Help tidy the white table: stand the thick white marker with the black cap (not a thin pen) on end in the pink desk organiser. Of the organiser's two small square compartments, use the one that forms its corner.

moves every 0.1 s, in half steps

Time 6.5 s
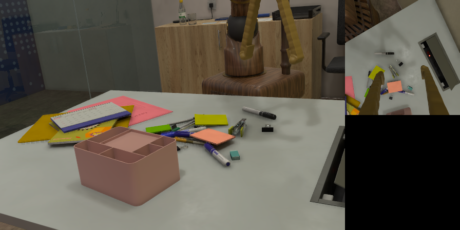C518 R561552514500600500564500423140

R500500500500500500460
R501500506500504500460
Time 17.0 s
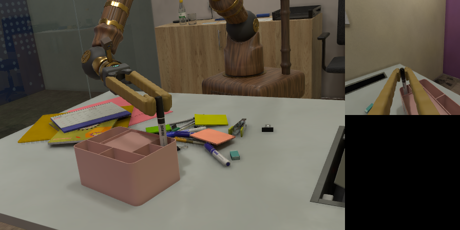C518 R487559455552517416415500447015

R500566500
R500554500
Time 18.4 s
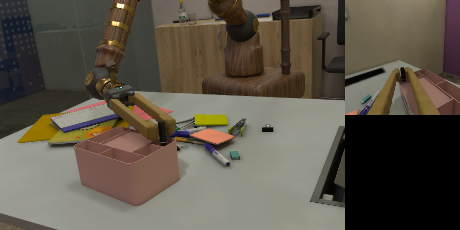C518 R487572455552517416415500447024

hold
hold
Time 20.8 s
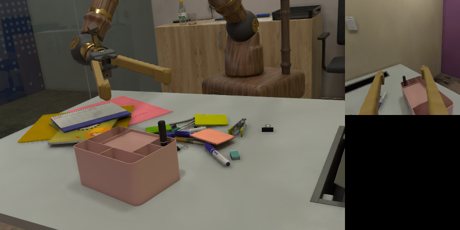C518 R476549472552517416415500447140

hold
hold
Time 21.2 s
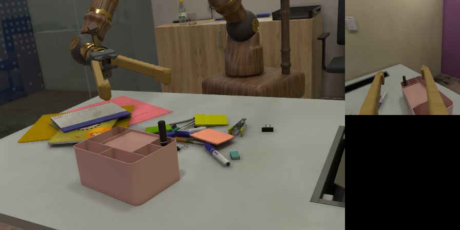C518 R476549472552517416415500447140

hold
hold
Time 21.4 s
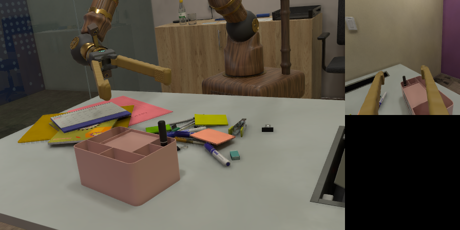C518 R476549472552517416415500447140

done
